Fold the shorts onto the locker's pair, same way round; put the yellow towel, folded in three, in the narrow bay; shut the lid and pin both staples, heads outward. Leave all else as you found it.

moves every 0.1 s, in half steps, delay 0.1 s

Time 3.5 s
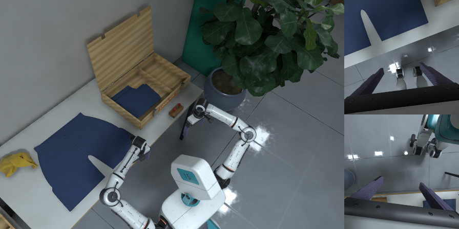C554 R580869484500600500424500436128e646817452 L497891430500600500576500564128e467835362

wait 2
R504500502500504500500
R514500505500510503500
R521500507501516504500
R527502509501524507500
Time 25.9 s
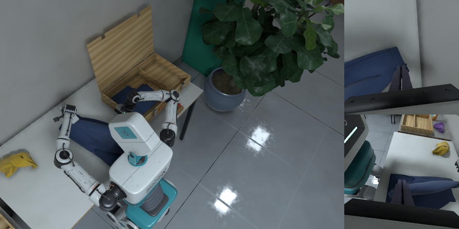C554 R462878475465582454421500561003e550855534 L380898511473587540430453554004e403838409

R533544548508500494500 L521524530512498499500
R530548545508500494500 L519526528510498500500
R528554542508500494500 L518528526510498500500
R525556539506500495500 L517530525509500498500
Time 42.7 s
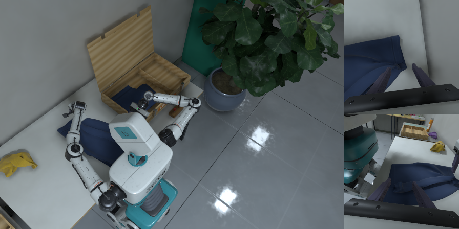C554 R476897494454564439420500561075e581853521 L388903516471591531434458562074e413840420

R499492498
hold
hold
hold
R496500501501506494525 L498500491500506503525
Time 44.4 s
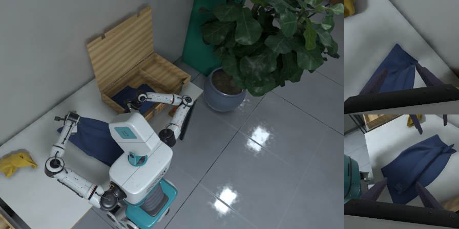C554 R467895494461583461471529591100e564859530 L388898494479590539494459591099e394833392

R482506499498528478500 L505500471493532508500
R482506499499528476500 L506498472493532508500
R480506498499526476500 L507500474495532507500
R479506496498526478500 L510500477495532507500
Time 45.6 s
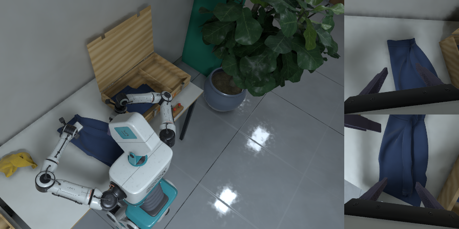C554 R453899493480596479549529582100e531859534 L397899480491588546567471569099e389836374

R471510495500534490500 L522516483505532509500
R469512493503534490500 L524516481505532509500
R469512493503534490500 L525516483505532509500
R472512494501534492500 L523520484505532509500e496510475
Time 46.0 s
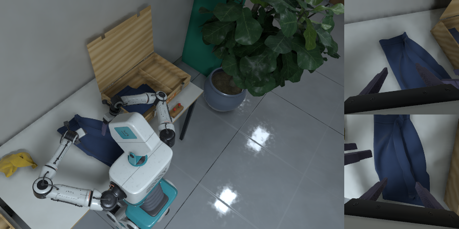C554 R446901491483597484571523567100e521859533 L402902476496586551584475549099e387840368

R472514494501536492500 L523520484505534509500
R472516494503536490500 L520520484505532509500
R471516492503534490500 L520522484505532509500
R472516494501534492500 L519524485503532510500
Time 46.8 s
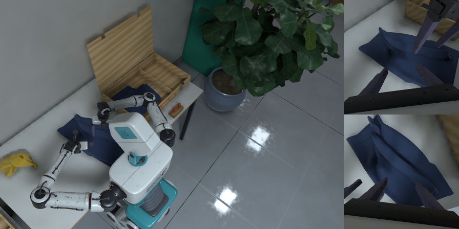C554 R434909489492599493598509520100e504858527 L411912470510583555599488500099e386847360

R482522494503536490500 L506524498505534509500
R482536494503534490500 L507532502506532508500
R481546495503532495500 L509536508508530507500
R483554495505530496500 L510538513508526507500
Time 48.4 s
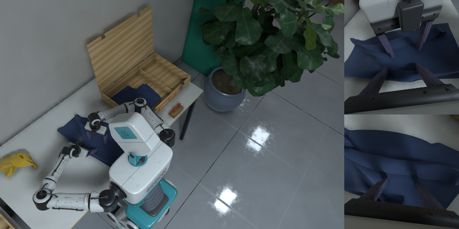C554 R428927486500600500597500474100e495865520 L415926473525579556591500459099e386858363

L500510500
L500510500
L500510500
L499512498
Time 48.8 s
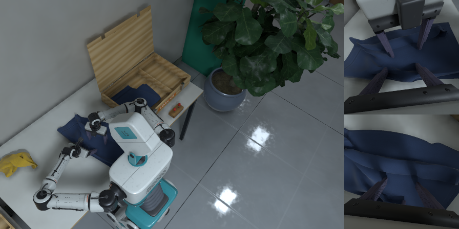C554 R428927486500600500597500474100e495865520 L415927473525578557591500459099e386858363

hold
hold
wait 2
R499506506
R500510510
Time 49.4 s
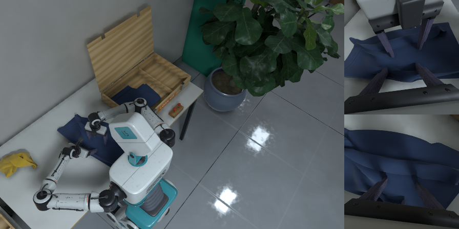C554 R428927486500600500597500474100e495865520 L415927473525578557591500459099e386859363

R505508519
R508504529
R509502534
R510500533
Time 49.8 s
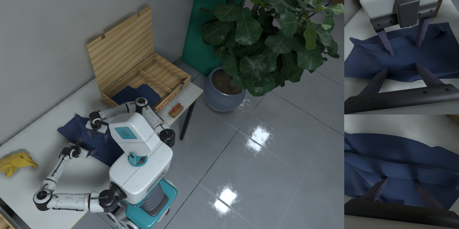C554 R429928491500600500597500474100e498865523 L415927473525578557591500459099e386859363

R510500533
R512502534
R512502534
R510502533
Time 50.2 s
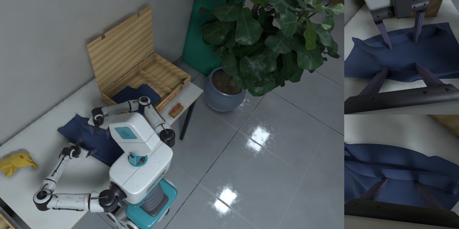C554 R431928499500600500597500474100e502865525 L415927473525578557591500459099e386859363

R510502533
R510502533
R510500533
R510500533
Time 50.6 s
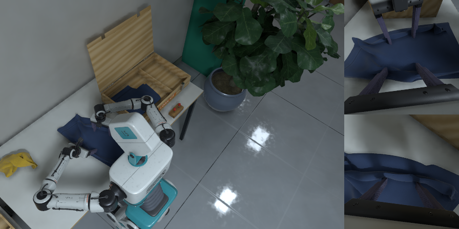C554 R434928506500600499597500474100e506864527 L415927473525578557591500459099e386859363

R512502534
R512502534
R510502533
R510502533
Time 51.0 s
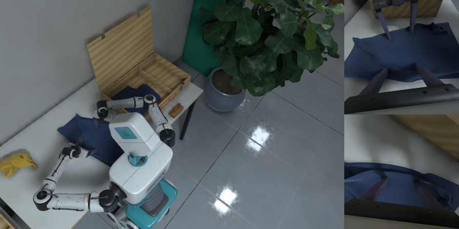C554 R436928513500600499597500474100e510864529 L415927473525578557591500459099e386859363

R512502531
R513500533
R510500533
R509500531
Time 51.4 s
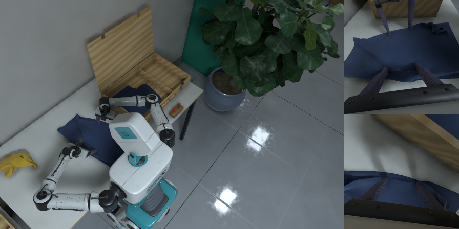C554 R439928520500600499597500474100e514864530 L415927473525578557591500459099e386859363

R509502528
R509502524
R506500518
R503500510
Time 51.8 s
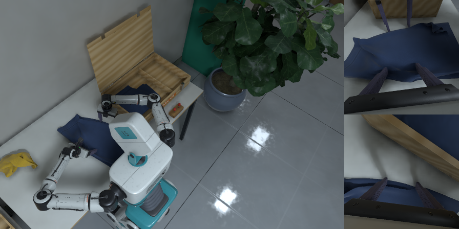C554 R441928526500600500597500474100e516863531 L415927473525578557591500459099e386859363

R499500506
R500502503
hold
hold
hold
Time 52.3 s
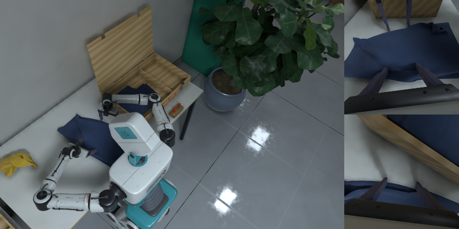C554 R442928527500600500597500474100e516863531 L415927473525578557591500459099e386859363

hold
R500484497500500500491
R502466493
R506448488 L500510497
R510438480502500499491
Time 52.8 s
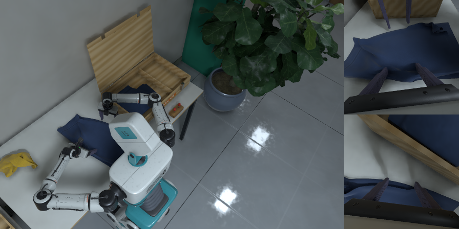C554 R442921525500600500597500474091e517861531 L415927473525578557591500459099e386859362

R516446465502508499500
R522460450500518500491 L499512498
R527474441500522500500
R528482435499522498491
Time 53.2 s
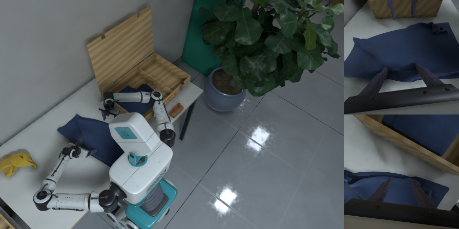C554 R447912515499600501593501463073e519857532 L415927473525578557591500459099e386859363

R525488432499520498500
R527490431499518498496e497492500
R527494431497516500500e497490500
R525496432497516500500e493500498
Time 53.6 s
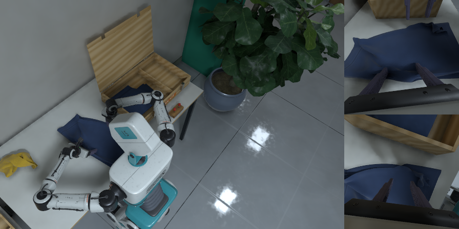C554 R453909499499600501587501450060e519856532 L415927473525578557591500459099e386859362

R523498439499512498500e488502497
R519500450499510498500e488498497
R514502463499508498500e490492497 L500512497
R507500477e494488499
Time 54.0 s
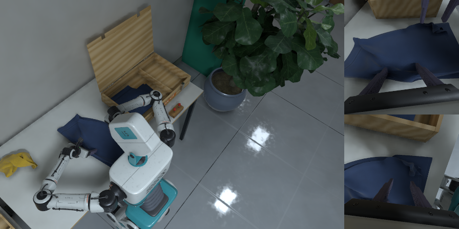C554 R458909488500600501582501443060e517855532 L415927474525578557591500459099e386859363

R504500489e496492498
R500500497
hold
R500502500
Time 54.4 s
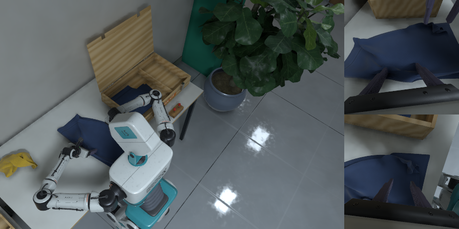C554 R458909486500600501582501443060e516854532 L415927474525578557591500459099e386858363

R500502500500500500491
R498508497
R494514492500498500500
R493522485497496500500
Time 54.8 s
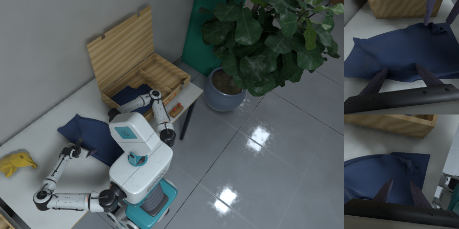C554 R458910485500600501583501444051e515855531 L415927474525578557591500459099e386858363

R494530482497494500491
R496536485500494500500
R500536487500494500491
R501536489500494500500
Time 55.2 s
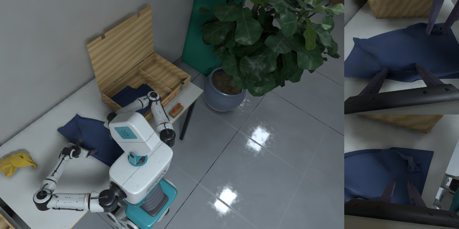C554 R457918482500600500585500447033e514859531 L415927474525578557591500459099e386858363

R504538492500492500500
R506538495498492501500
R510536500498494501500
R518530504500494500500
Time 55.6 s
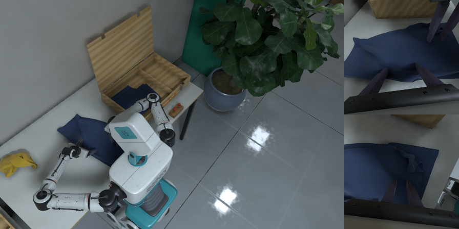C554 R459926481500600500588500452033e515863530 L415927474525578557591500459099e386858363

R525520509
R531510514500498500500
R534504517500498500497
R534500517499500498496
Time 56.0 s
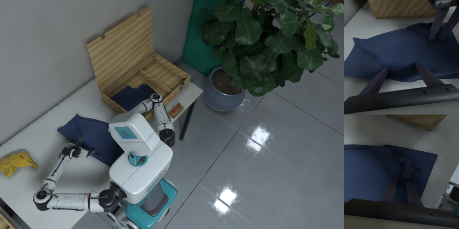C554 R465928483499600500589500454033e522864532 L415927473525578557591500459099e386858363

R534500517499500498508
R533502520
R532502521
R532502521502500499503
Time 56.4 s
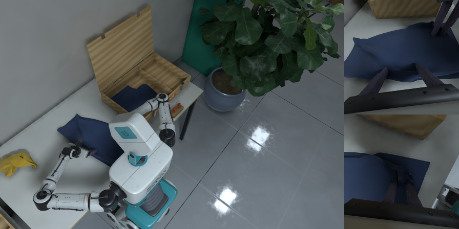C554 R472928487500600499589500454029e530864533 L415927474525578557591500459099e386858363

R534502521
R534500521
R533500522
R532502521
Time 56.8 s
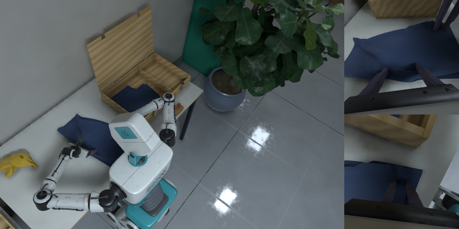C554 R479928491500600500589500454032e540862534 L415927474525578557591500459099e386858363

R533502522
R531502524
R530502522
R532502521
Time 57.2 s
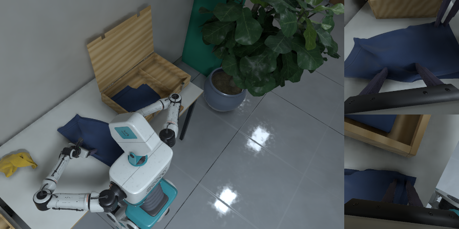C554 R486928496500600500589500454032e551861533 L415927474525578557591500459099e386858363

R532500521
R527502522
R522502518
R515500513
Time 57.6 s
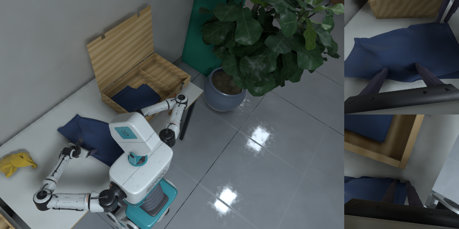C554 R493929501500600500589500454032e562859530 L415927474525578557591500459099e386858363

R510500510
hold
hold
hold
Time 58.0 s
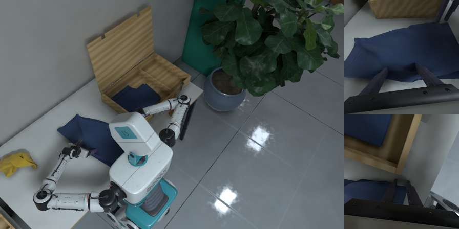C554 R495928502500600500589500454032e564858530 L415927474525578557591500459099e386858363

hold
R498486501
R496470501
R490452500
R482442499
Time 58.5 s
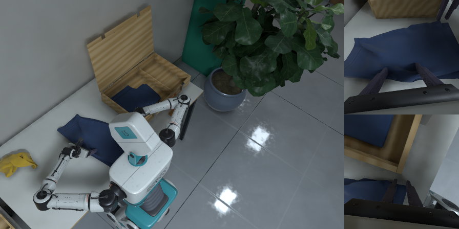C554 R494924502500600500589500454032e563857530 L415927474525578557591500459099e386858363

R469444496e461484515
R455452492
R447462488
R443472486
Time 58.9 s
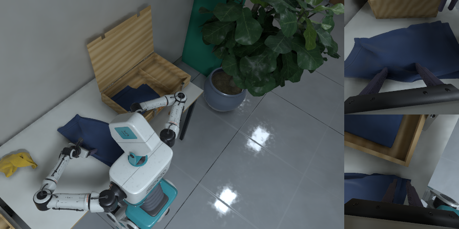C554 R486912501500600500589500454032e551854533 L415927474525578557591500459099e386859363

R446480486498500501500
R453488489
R464494493
R475498494
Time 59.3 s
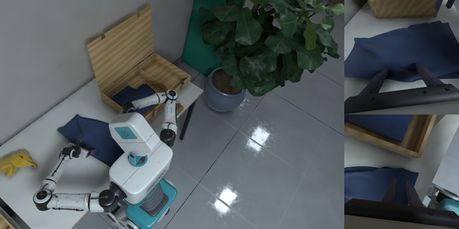C554 R475908498500600500589500454032e539853535 L415927474525578557591500459099e386859363

R488500497
hold
hold
R495504504500500500528 L496492495497500500491
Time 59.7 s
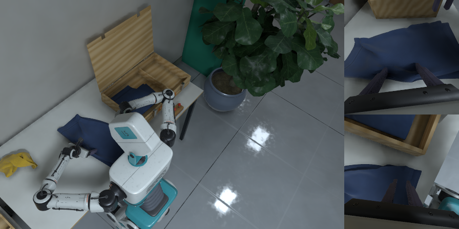C554 R473907497500600500589500454032e537853535 L415927474525578557591500459099e386859363

R489508506500498500500 L492474493
R485516507500494500500 L478456502500494500500
R483522508500492500500 L463452508503488500500
R485524510500492500500 L444466526504484499491
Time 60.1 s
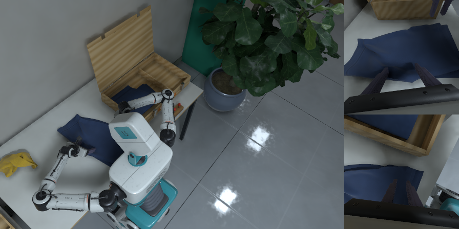C554 R471909498500600500590500456038e536854535 L413922473524579557592500461090e386856361

R489522506500492500500 L429484543504482499500e500496516
R492518503e497502500 L427494550504482499491e501500530
R496514501501496502500 L425494551504484499500e502504532
R497514500 L425496551504484499491e503508533
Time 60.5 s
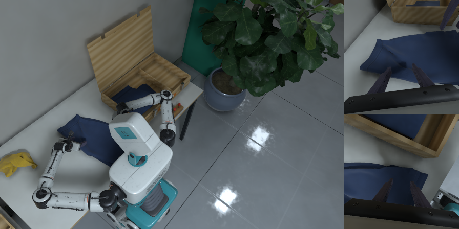C554 R468914500500600500592500461060e534856535 L396917482516576563597500475072e386855367

R499518498 L425496551504484499500e505512542
R498518501 L427496552506484501491e506510543
R498520501 L428498551506484501500e509508547
R500532500 L433508550506482501491e510512545
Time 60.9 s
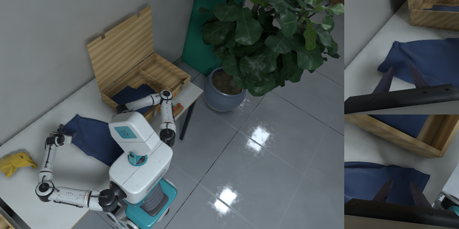C554 R468918500500600500593500462060e534857534 L380916494510574567599500486054e387858377

R499538498 L444516549507482499500e512516544
R499536498 L467536539503488500491
R497526500 L489546529
R500518500 L501542517501498502493
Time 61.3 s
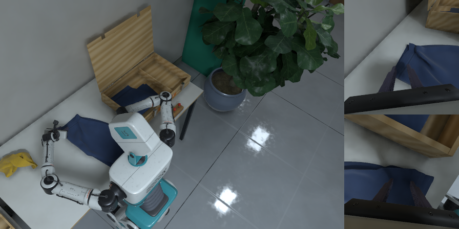C554 R467926500500600500593500462060e534861534 L370921503504572569600499496036e390863386

R500510500 L503530510
R500506500 L501514504
hold
R500500500
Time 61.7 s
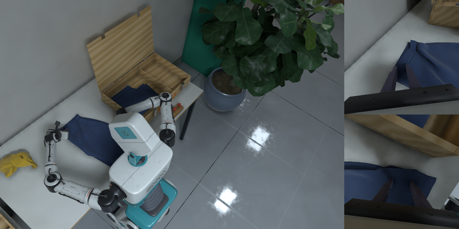C554 R467928500500600500593500462060e534861534 L370926505503572570600499496029e391865388

hold
L500504500
L500506500
L500508500
L500508500
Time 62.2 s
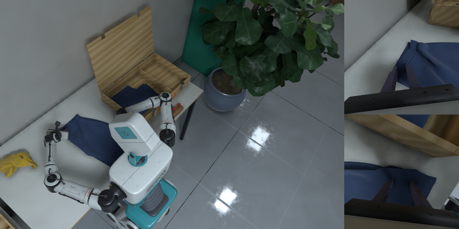C554 R468928499500600500593500462060e534861534 L370927505503572570600500496029e391865387

L500510500
L500512500
hold
hold
L500514500
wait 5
R498502501
R498504501
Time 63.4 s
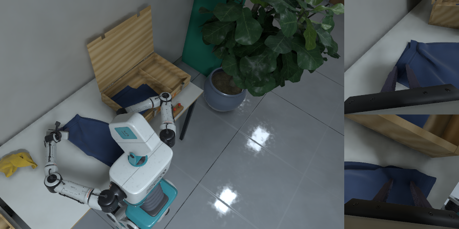C554 R468928499499600500593501462060e534861534 L370927505503571570600500496029e391866387

hold
R500504500
R500504500
R498504501
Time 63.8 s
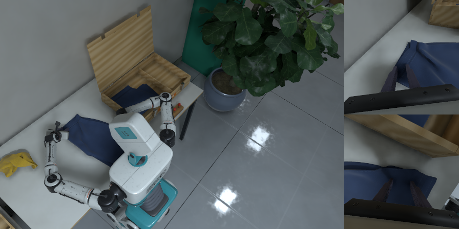C554 R468928499499600500593501462060e534862534 L370927505503571570600500496029e391866387

R498504501
R503506500
R509506498
R515506496
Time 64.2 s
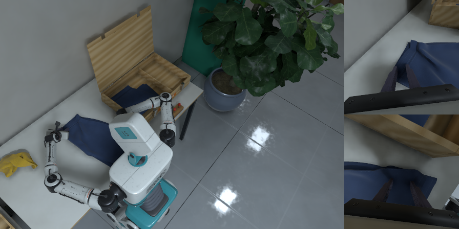C554 R468929499499600500593501462060e535862534 L370927505503571570600500496029e391866387

R518506496
R519506495
R519506495
R520504497
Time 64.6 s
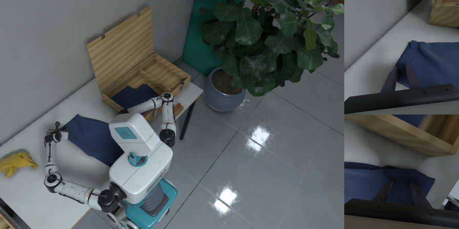C554 R471929498499600500593501462060e537862534 L370927505503571570600500496029e391866387

R520504497
R518504496
R518504496
R516506498
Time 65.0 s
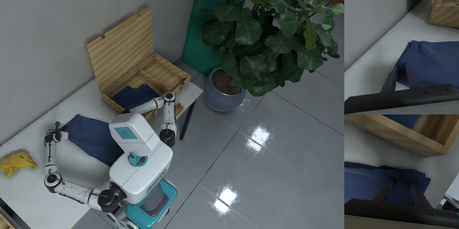C554 R475929497499600500593501462060e541862534 L370927505503571570600500496029e391866387

hold
hold
hold
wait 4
R503492500500500497495 L502498496497500500526
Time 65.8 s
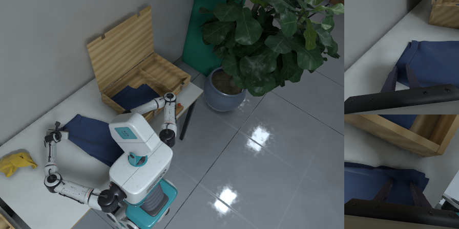C554 R476929497499600500592501462060e542862534 L370927505503571570600500496029e391866387

R503478500 L505480491
R498462501500500500494 L512458483498502501500
R497452502 L519442475495504504500
R492458503 L526450472487510505500
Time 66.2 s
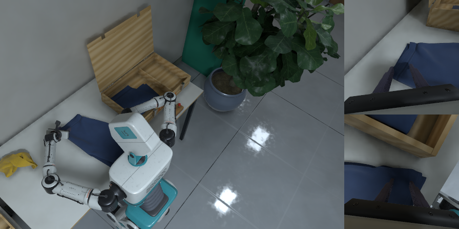C554 R476923497499600500592501462054e541860534 L372920502503572569600500495055e390863384

R489468506 L532466473479514509500
R483472511 L537474469475516510500
R477470516 L543474461475516510500e502446506
R469472519500500500503 L548476457476516511500
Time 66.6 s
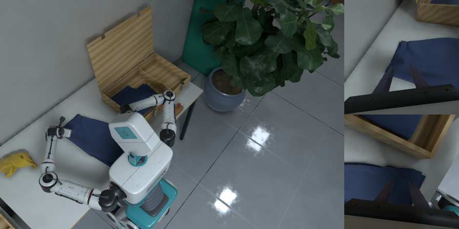C554 R473915499500600500592500462054e539857535 L380912495504583556599506485055e389853383

R466474522 L551478455477516510500
R468482520 L554482455476516509500
R468488520 L552486456475516510500
R471494518500504500503 L554492458475516510500
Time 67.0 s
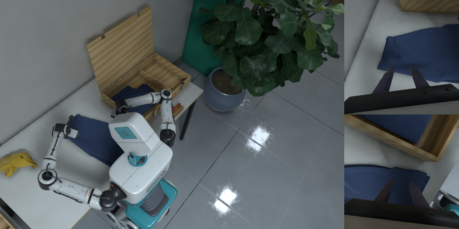C554 R465910504500600500592500462054e532855534 L393907484502592538595510470055e390841383

R472498517500510500503 L553498461475518507500e512470521
R472500517502514499503 L552500462474518505500
R472500517502516499500 L553502461475518504500
R473500514500516500500 L554508458475518504500
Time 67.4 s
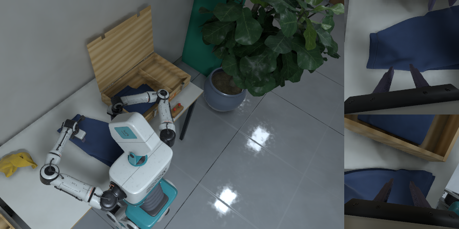C554 R458909508501600500588499453057e527854534 L404907475501598520589508456055e392836388

R473500514500514500500 L552510459475518504500
R477500513500512500500 L547512466478514502500
R480500510500512500500 L539512472481512502500e513490523
R485500507500508500500 L528510478486510501500
